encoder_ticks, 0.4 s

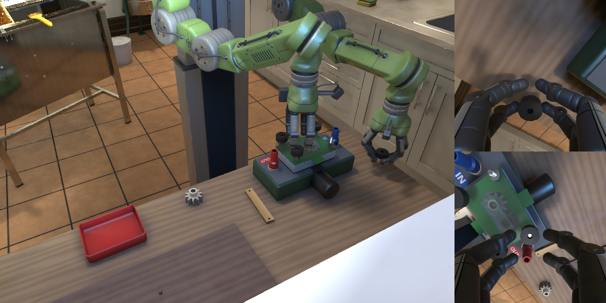R joints -18 0 66 50 112 157 158, 521 -55 1032, 0 0 -100, 88 -48 0, 34, tips 18 -25 147, 18 25 146, -18 25 146, -18 -25 147. L joints -1 9 57 28 39 -116 73, 586 189 920, 0 0 -100, -84 -55 0, 8, tips 18 13 144, 18 -10 143, -18 -21 146, -18 23 146. Torso joints 797. Base. Camera 1086 -517 1548, -71 34 -61, 45 89 -3
1843,2053,2797,2620,3323,3836,3850,34,18,-25,147,18,25,146,-18,25,146,-18,-25,147,2037,2152,2701,2371,2489,727,2877,8,18,13,144,18,-10,143,-18,-21,146,-18,23,146,797,0,0,2048

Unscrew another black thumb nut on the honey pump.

1843,2053,2797,2620,3322,3836,3850,35,18,-25,147,18,25,146,-18,26,146,-18,-25,146,2036,2168,2637,2370,2451,800,2840,7,18,14,144,18,-10,143,-18,-9,143,-18,10,142,797,0,0,2048
